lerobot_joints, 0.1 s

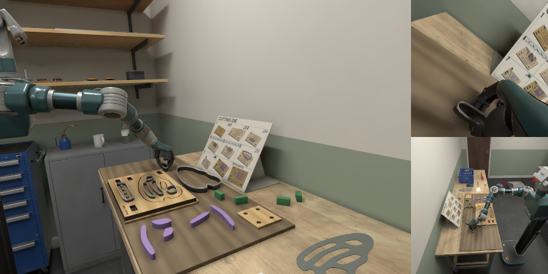R joints 85 18 -115 79 47 -57 92, 646 -8 38, 0 -1 -100, 99 -12 0, 22, tips 15 28 124, 24 64 125, 7 65 126, -10 41 66, -21 40 59. Torso joints 818. Base. Camera 252 -1223 416, 46 87 -19, 88 -47 -5
{"j1.pos": 84.7, "j2.pos": 17.7, "j3.pos": -115.0, "j4.pos": 79.2, "j5.pos": 46.7, "j6.pos": -57.2, "j7.pos": 91.7, "grip.pos": 23, "thumb_x.pos": 14.7, "thumb_y.pos": 27.6, "thumb_z.pos": 124.4, "index_x.pos": 23.6, "index_y.pos": 64.3, "index_z.pos": 125.4, "middle_x.pos": 6.6, "middle_y.pos": 64.6, "middle_z.pos": 125.6, "ring_x.pos": -9.8, "ring_y.pos": 40.5, "ring_z.pos": 66.0, "little_x.pos": -21.0, "little_y.pos": 39.6, "little_z.pos": 59.1, "t1.pos": 818.3, "forward.pos": 0.0, "left.pos": 0.0, "turn_left.pos": 0.0}

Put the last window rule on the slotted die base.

{"j1.pos": 84.7, "j2.pos": 17.7, "j3.pos": -115.0, "j4.pos": 79.2, "j5.pos": 46.8, "j6.pos": -57.2, "j7.pos": 91.7, "grip.pos": 5, "thumb_x.pos": 17.2, "thumb_y.pos": 50.7, "thumb_z.pos": 116.9, "index_x.pos": 22.5, "index_y.pos": 55.7, "index_z.pos": 122.3, "middle_x.pos": 5.5, "middle_y.pos": 53.2, "middle_z.pos": 121.0, "ring_x.pos": -9.8, "ring_y.pos": 40.6, "ring_z.pos": 63.5, "little_x.pos": -21.0, "little_y.pos": 39.6, "little_z.pos": 56.1, "t1.pos": 818.4, "forward.pos": 0.0, "left.pos": 0.0, "turn_left.pos": 0.0}
